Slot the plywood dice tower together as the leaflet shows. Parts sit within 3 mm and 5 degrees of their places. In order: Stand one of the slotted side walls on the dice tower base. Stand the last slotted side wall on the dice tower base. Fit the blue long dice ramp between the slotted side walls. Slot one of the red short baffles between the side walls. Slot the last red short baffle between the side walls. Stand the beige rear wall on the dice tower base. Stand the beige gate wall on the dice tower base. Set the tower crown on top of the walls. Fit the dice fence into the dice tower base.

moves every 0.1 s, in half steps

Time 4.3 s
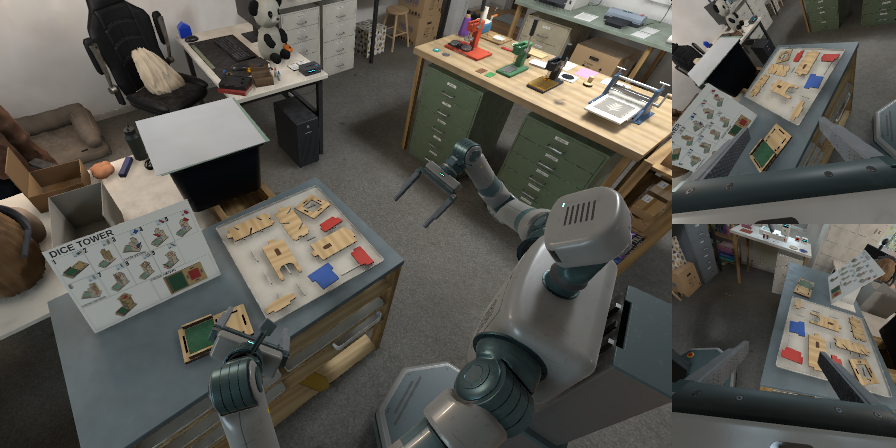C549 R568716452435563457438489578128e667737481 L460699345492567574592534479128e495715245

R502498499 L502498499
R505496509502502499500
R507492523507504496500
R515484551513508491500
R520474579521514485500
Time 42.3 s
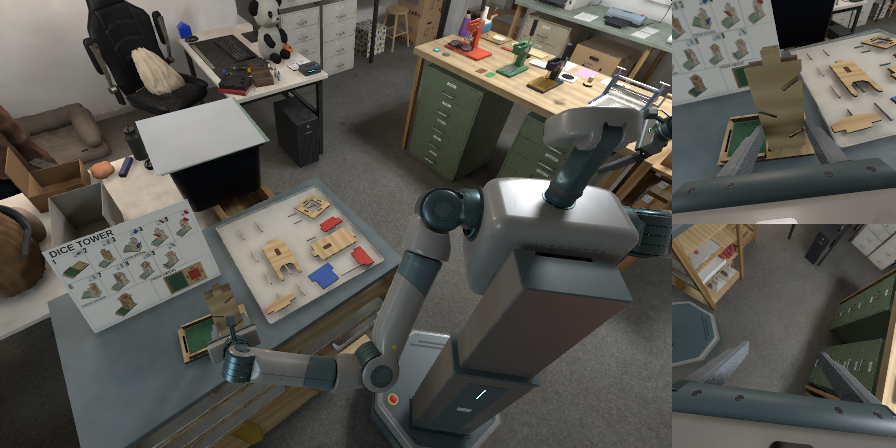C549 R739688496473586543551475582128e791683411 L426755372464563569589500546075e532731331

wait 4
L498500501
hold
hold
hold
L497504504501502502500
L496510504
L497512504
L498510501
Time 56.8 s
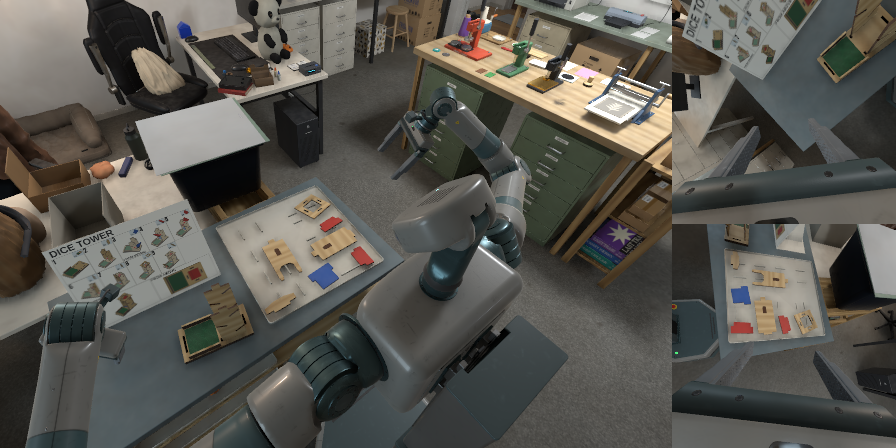C549 R548691484452588503467479592111e645684466 L370703327460590516591541496090e414673239

R445540458485456492500e440500528
R445544454485454492500e433510527
R444548452485452492500e430512526
R445552449486452494500e431512524
R444556448486450494500e430514522
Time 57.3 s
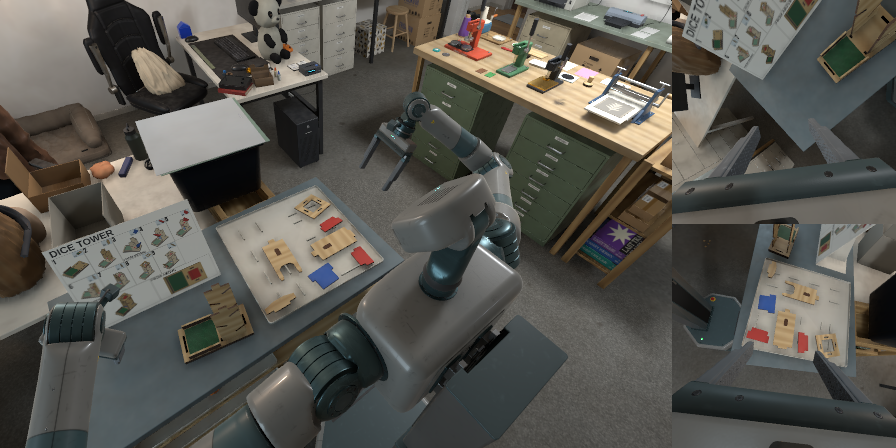C549 R536700475460589479438491578111e633686472 L370703327460590516591541496090e414673239

R442560444487450496500e428512521
R440564443487450496500e418518519
R439566441487452496500e413528515
R436568440485452497500e408526513
R434570437486452498500e407522511
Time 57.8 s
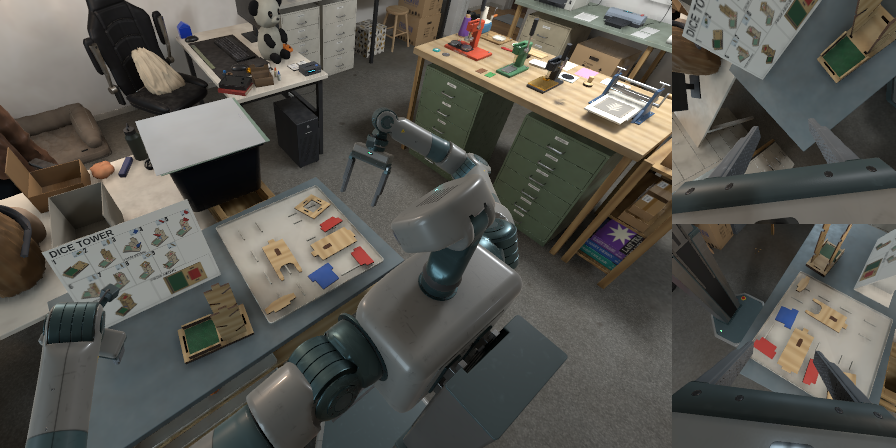C549 R524713464474587458415500553111e617690475 L370703327460590516591541496090e414673239

R434572437487450497500e401522508
R434574437488450499500e400514506
R437574438488450499500e393520501
R437574438488452499500e389514498
R438574440488452499500e386514493
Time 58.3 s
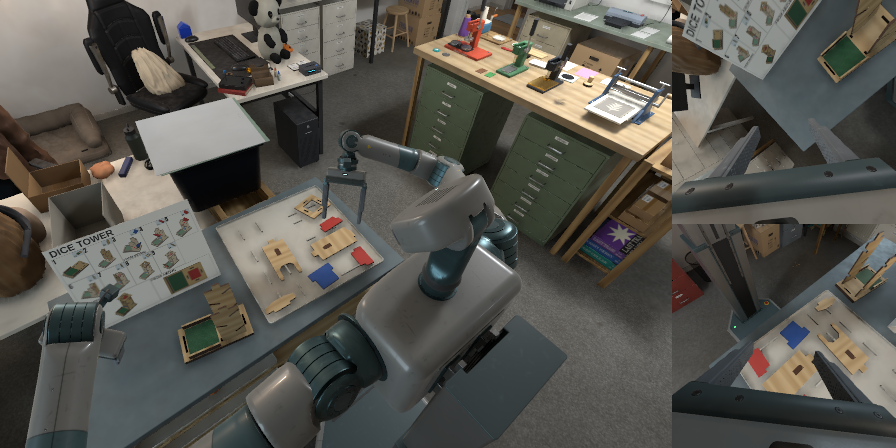C549 R510728452493583444402505520111e596693476 L370703327460590516591541496090e414673239

R442574442488452499500e385510489
R445574445487452500500e383506486
R450572449487450500500e383502481
R453570452487452500500e381496477
R460566457488452499500e383496472
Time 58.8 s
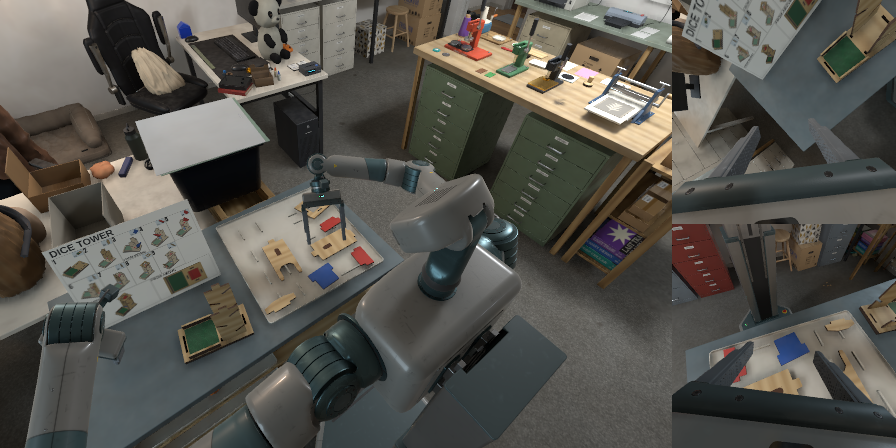C549 R499742442513577438401507488111e573694473 L370703326460590516591541496090e414673239

R467566461488452499500e383490468
R476564465488450499500e387486463
R480562470489450501500e392490459
R489560474489452501500e399496455
R495556480491456500500e409500454
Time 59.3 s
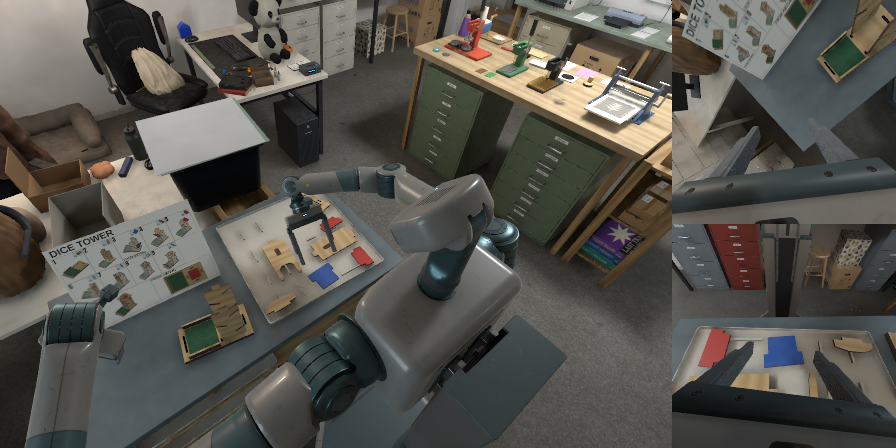C549 R493757434537571440413504452111e551693466 L370703326460590516591541496090e414673239

R500544487491464500500e424498460
R503532492494474501500e444500470
R504518496497484499500e465498480
R505508497500492500500
hold
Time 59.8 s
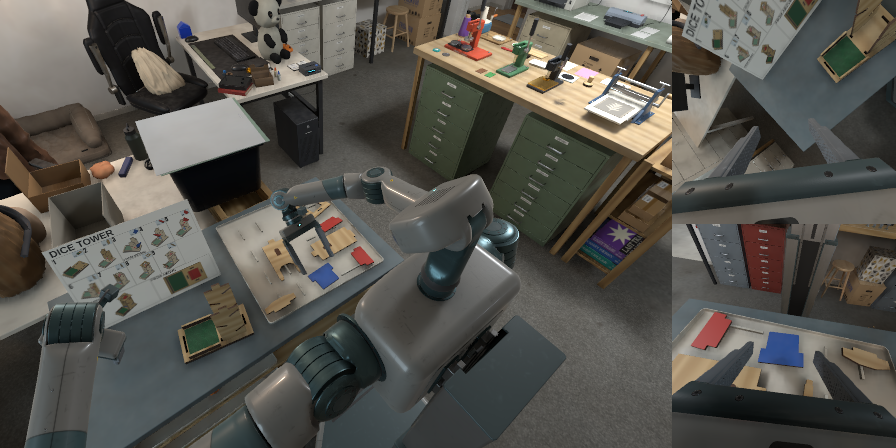C549 R492764432548568444423502437111e542693461 L370703327460590516591541496090e414673239

hold
hold
hold
hold
R503498501
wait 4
R504502498
R505506497501500502500
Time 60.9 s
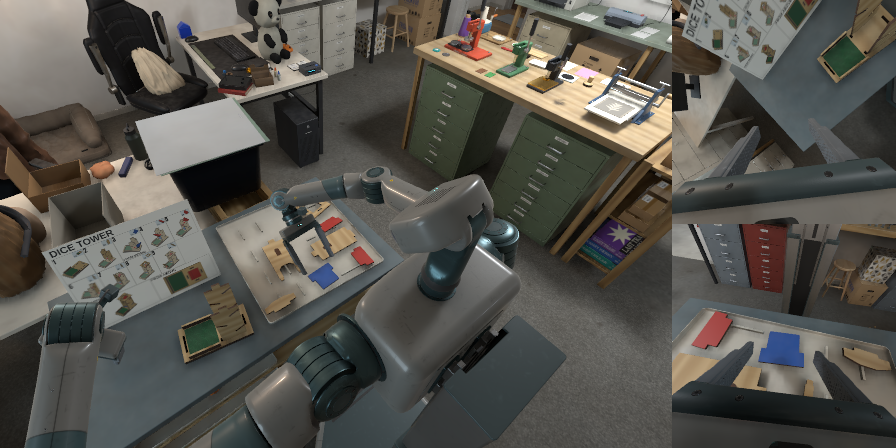C549 R492764432548568445423502436111e541693461 L370703327460590516591541496090e414673239

R505510497
R506512499502500504500
R506512499
R508512498500500504500
R507512496500500504500
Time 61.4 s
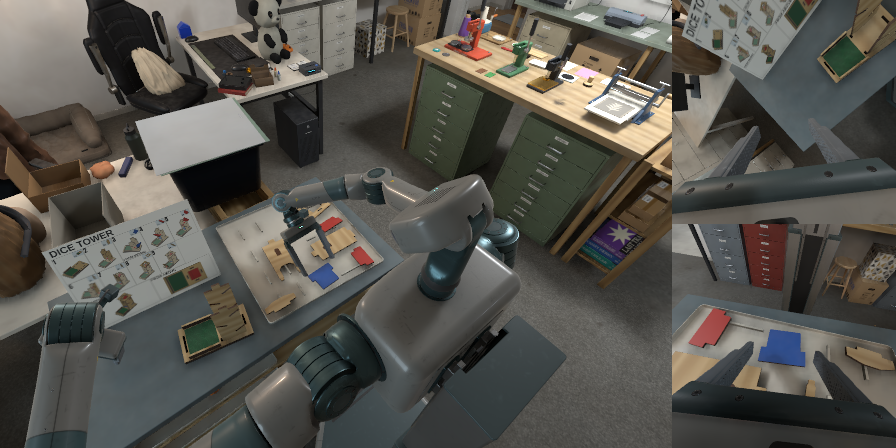C549 R493766432547569445423501436111e543694461 L370703327460590516591541496090e414673239

R507512496
R507512496502500504500
R505512497
R505512497502500504500
R505512497
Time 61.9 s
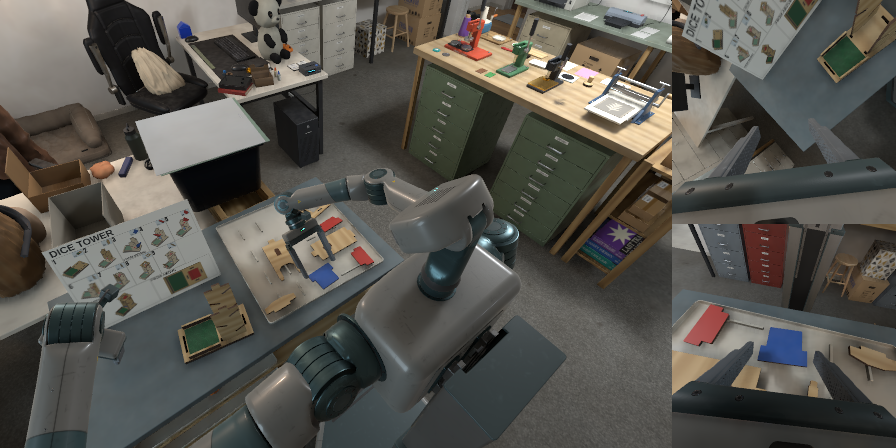C549 R494769431545571446423500436111e544695462 L370703327460590516591541496090e414673239

R505512497
R505512497
R505512497
R504510498
R504508498
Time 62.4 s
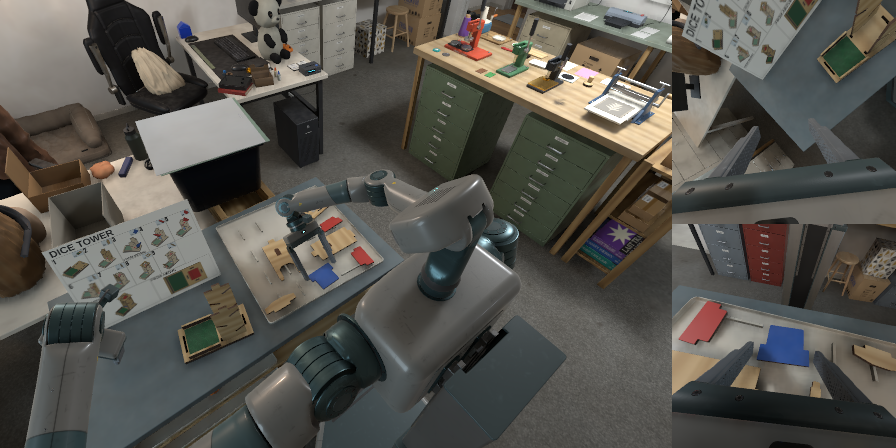C549 R494772431545571446423500436111e545696461 L370703327460590516591541496090e414673239

hold
hold
hold
R504498498500500500460
R504498498500500500460
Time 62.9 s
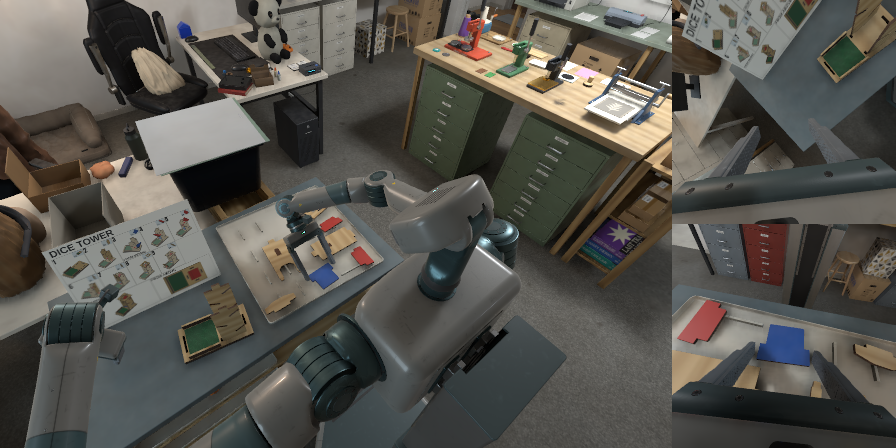C549 R494772431545571446423500436095e545697461 L370703326460590516591541496090e414673239

R504498498500500500460
R502498499500500500490
R502498499500500500490
R503498501500500500490
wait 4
R504488498
R504476498
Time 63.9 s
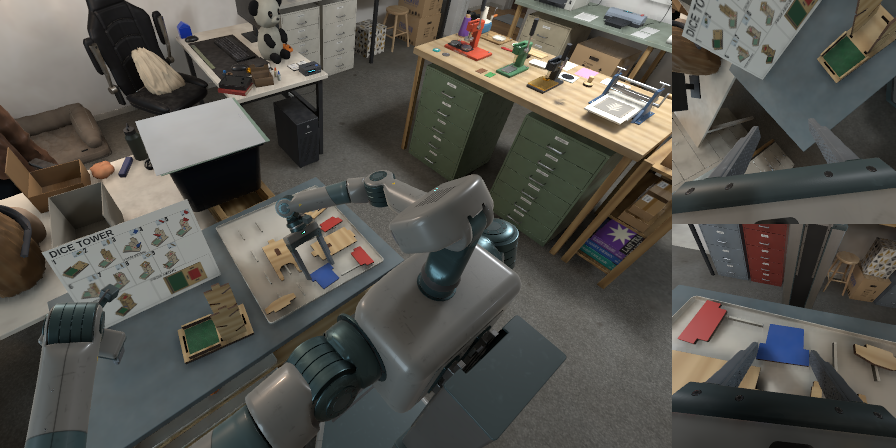C549 R494772431545571446423500436094e545697461 L370703327460590516591541496090e414673239

R503458496501504502500
R503444496503508501500
R503440492504520500500
R503442485508528498500
R505450479510538497500
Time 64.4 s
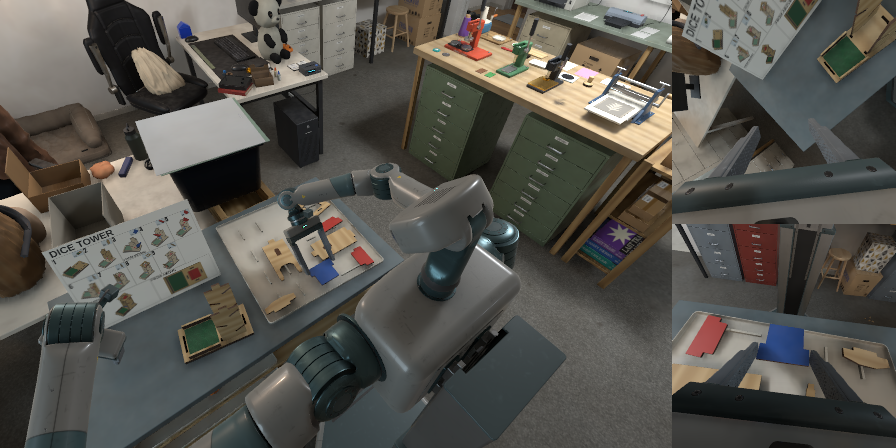C549 R494763430540573444418502443094e550692466 L370703327460590516591541496090e414673239

R505458475512544496500
R507466470513546495500
R507472465514548497500e557476529
R505476462514548497500
R505478462514548497500
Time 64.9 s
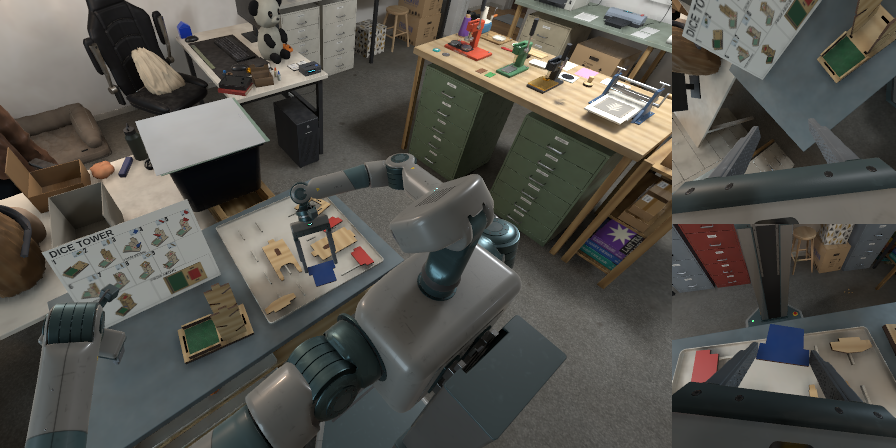C549 R495756424524578442404509472094e562686472 L370703327460590516591541496090e414673239

R503482458514548497500
R501484457514548497500
R496486457514548497500
R493486454514548497500
R488486454514548497500
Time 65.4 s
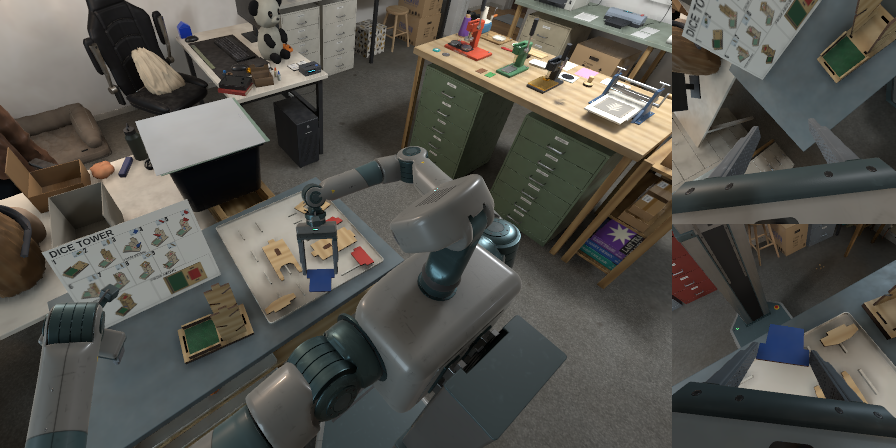C549 R494753415507584446401512506094e570683476 L370703327460590516591541496090e414673239

R483486453514548497500
R475486455514548497500
R468484454514548497500
R459482454514548497500e456466493
R451478456515548499500
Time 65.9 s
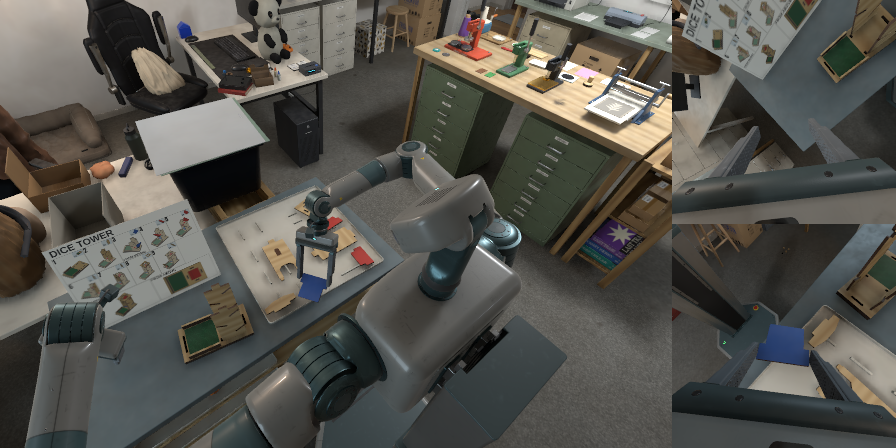C549 R488751406492589456409512540094e567678476 L370703327460590516591541496090e414673239

R438476457515548499500
R430474459515548499500
R417474459514548497500
R405476463516548496500
R392480463517548498500
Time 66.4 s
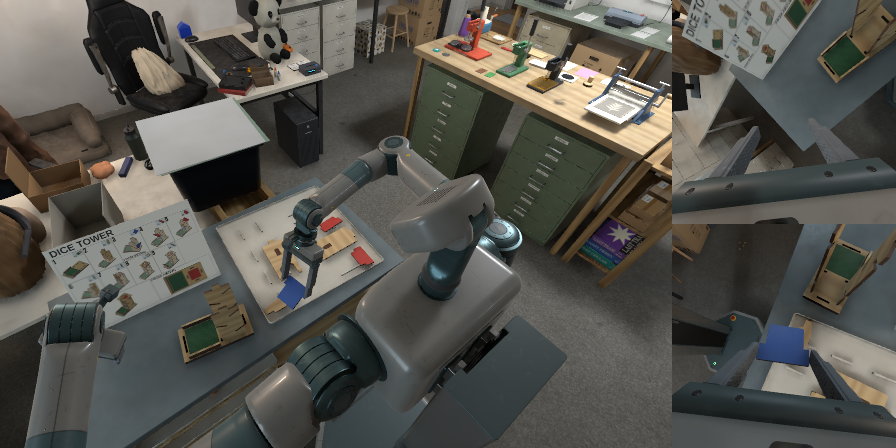C549 R473746398482594470428508569094e551670471 L370703327460590516591541496090e414673239

R385488464517548498500
R382498466515544499500e381484426
R389510467513540500500e392490425
R409520472509530500500
R433526478507520501500
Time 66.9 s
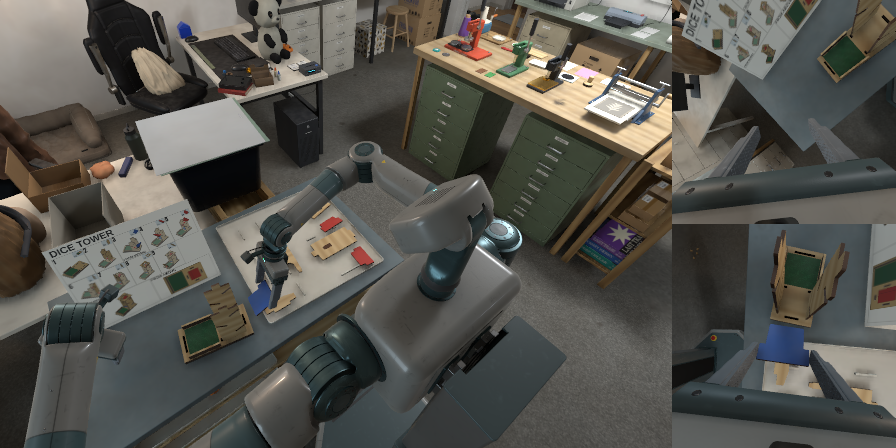C549 R452746392478596485449502586094e528667457 L370703326460590516591541496090e414673239

R460524487
R478518491
hold
hold
R502500499
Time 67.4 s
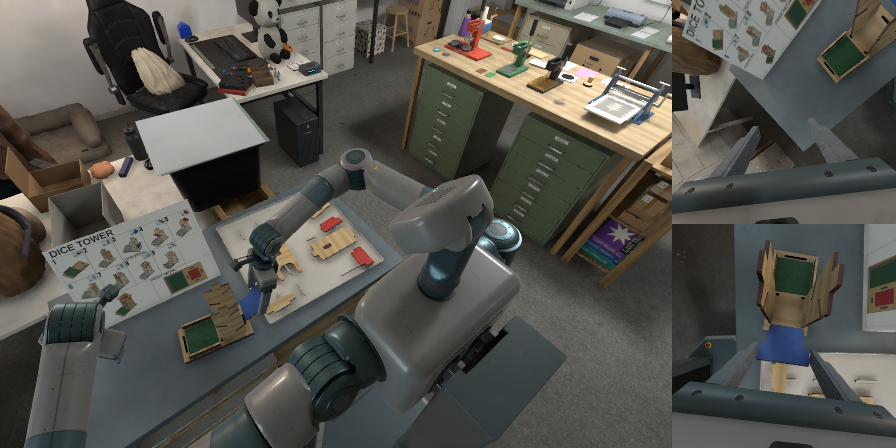C549 R444750389477597488455500589094e523669452 L370703327460590516591541496090e414673239

hold
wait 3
R501500497
R496502497
R489506492
R481510489
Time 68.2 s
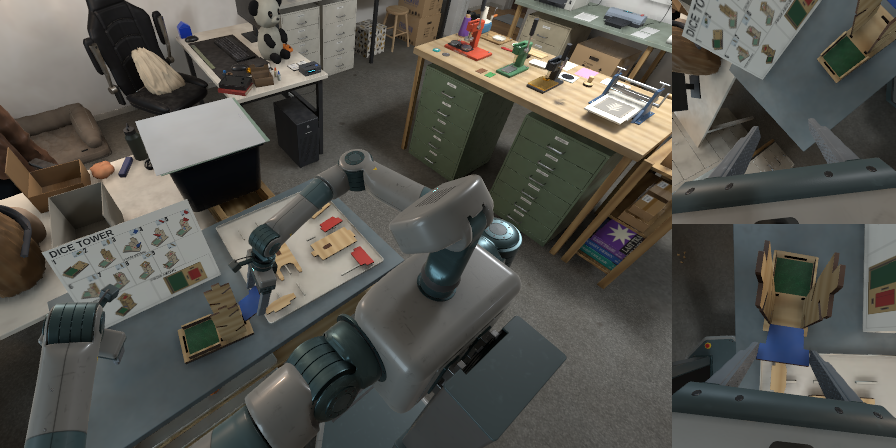C549 R443751389477597488455500589094e522670452 L370703326460590516591541496090e414673239

R474516484
R466520481
R462522479
R462524479
R465522480
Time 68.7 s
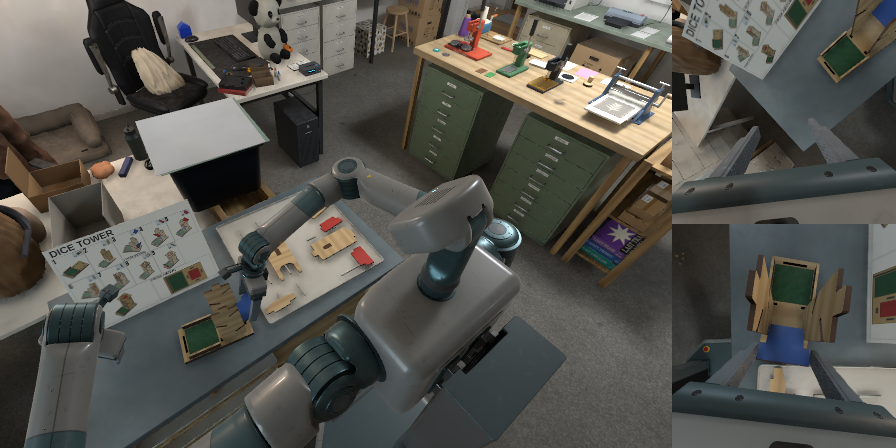C549 R436755385477597488455500589094e517673446 L370703326460590516591541496090e414673239

R469520482
R472516485
R476516483
R477514485
R478514487
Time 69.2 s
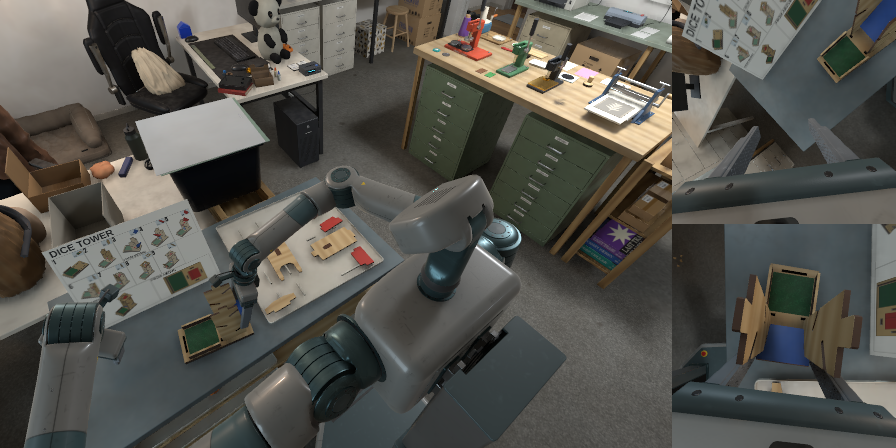C549 R430759382477597488455500589094e513677440 L370703326460590516591541496090e414673239

R481512489
R485510492
R489508492
hold
hold
